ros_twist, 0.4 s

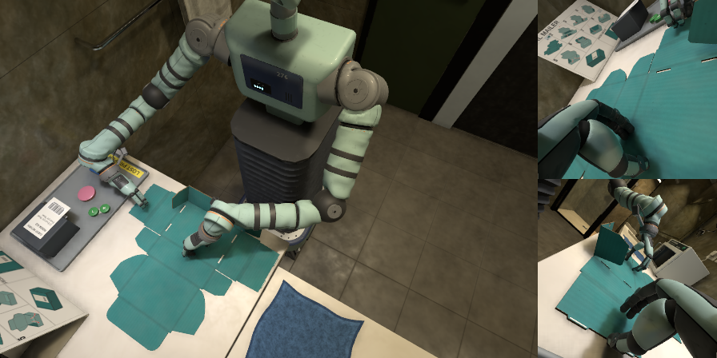R 493 -275 839, 6 25 -97, 24 94 26, 31, tips 12 17 105, 17 61 105, 4 61 105. L 528 -16 835, 0 -1 -100, -81 58 0, 34, tips 12 -15 105, 18 -62 106, 3 -61 105. Base. Camera 656 328 1757, -42 -26 -87, -50 87 -2

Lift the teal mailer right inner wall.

right_twist: {linear: {x: 0.000, y: 0.015, z: 0.015}, angular: {x: 0.00, y: 0.00, z: 0.00}}
right_gripper: {position: 0.019}
right_thumb: {thumb_x: 0.000, thumb_y: 0.000, thumb_z: 0.000}
right_index: {index_x: 0.000, index_y: 0.000, index_z: 0.000}
right_middle: {middle_x: 0.000, middle_y: 0.000, middle_z: 0.000}
left_twist: {linear: {x: 0.000, y: 0.000, z: 0.000}, angular: {x: 0.00, y: 0.00, z: 0.00}}
left_gripper: {position: 0.034}
left_thumb: {thumb_x: 0.001, thumb_y: -0.008, thumb_z: 0.002}
left_index: {index_x: 0.000, index_y: 0.003, index_z: -0.002}
left_middle: {middle_x: 0.000, middle_y: 0.000, middle_z: 0.000}
cmd_vel: {linear: {x: 0.000, y: 0.000}, angular: {z: 0.000}}
